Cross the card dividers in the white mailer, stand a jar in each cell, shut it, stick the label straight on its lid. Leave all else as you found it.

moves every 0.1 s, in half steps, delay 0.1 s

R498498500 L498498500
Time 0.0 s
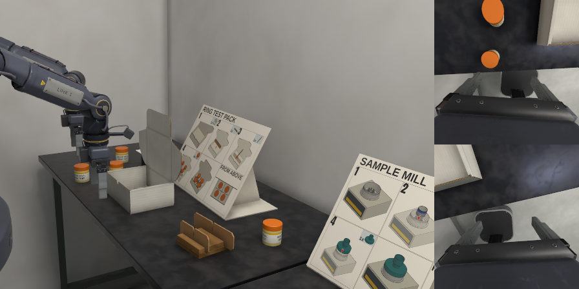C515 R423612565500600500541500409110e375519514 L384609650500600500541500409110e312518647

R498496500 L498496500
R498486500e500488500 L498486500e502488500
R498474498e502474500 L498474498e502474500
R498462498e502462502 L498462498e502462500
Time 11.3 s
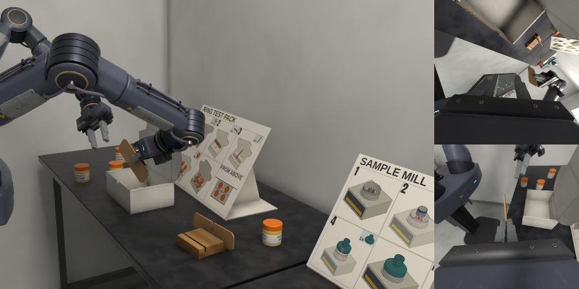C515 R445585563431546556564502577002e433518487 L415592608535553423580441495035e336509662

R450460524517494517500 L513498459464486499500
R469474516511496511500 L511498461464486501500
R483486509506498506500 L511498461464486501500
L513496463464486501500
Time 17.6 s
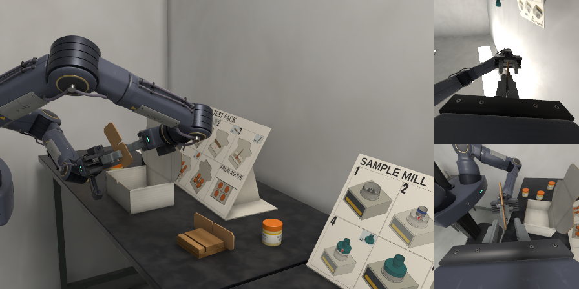C515 R453581558432548555563502577035e434519487 L439585566572460443561497579002e353587660

R555546490472506472500 L482500529528510498500
R555546490474508472500 L479502533532514498500
R555544488474508472500 L477500536536514499500
R557542486472508472500 L477502536536514499500
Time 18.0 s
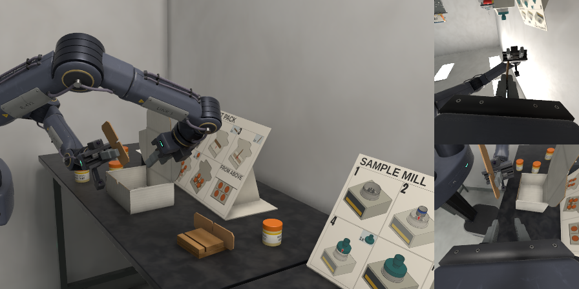C515 R465591556446570546568504574035e435518493 L435586572566473430567479571002e350570668

R557542486472506472500 L479502537536514499500
R557542486474506472500 L479502537536514499500
R557542486474508472500 L477502536536514499500
R555542486474508472500 L477502536536514499500
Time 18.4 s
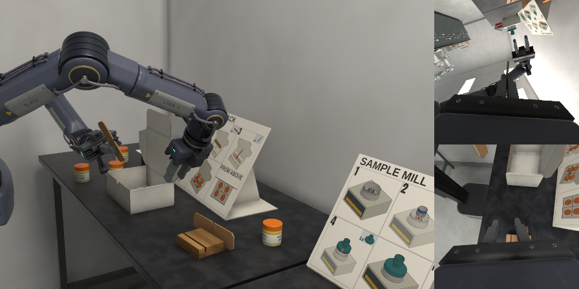C515 R478600553463587533572504569035e436518499 L431587580558493419573461556002e348548671

R557542484472506472500 L477502538536514499500
R557540484474506472500 L479502541536514499500
R559538484474508472500 L479504541536514499500
R555536484474508474500 L479504539536514499500
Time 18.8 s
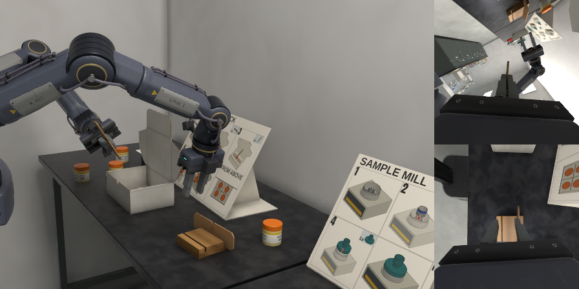C515 R491610550483597516576503565035e438519506 L427588589550515414578448536002e345528667

R551534486476506474500 L479504541536514499500
R543528489480504478500 L479502541536514499500
R533520490485504485500 L477502542536514499500
R519510493491502489500 L479502543536514499500
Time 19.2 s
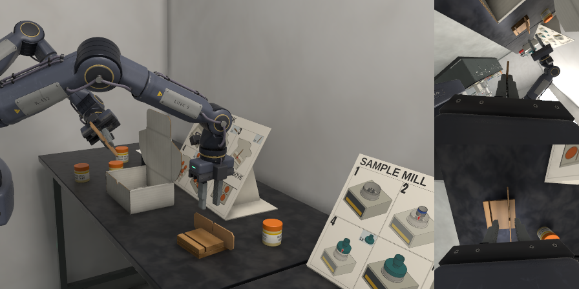C515 R500616547498600502579501562035e439522514 L423589598541537417579441513002e343513661

R506502496 L479504543536514499500
L479504543536514499500
L479502543536514501500
L479502545536514501500
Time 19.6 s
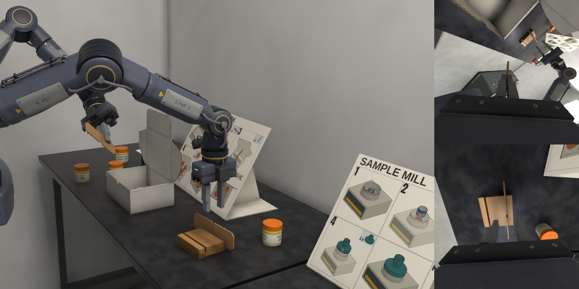C515 R501616547500600500579500562035e439522514 L420589606535555424579439492002e342505656

L478502547536514499500
L478502547536514499500
L479502545536514499500
L479502545536514499500
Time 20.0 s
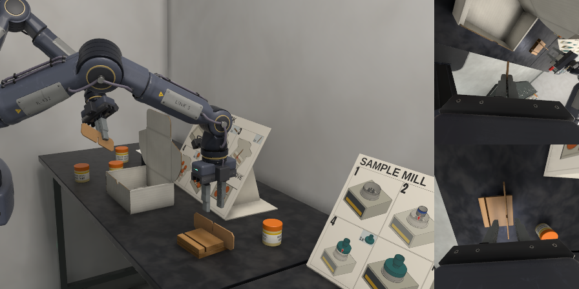C515 R501616547500600500579500562035e439522514 L415590617527575440576445466002e339495648

L478502547536514499500
L480500549536514499500
L480500549536514499500
L480500549538514499500
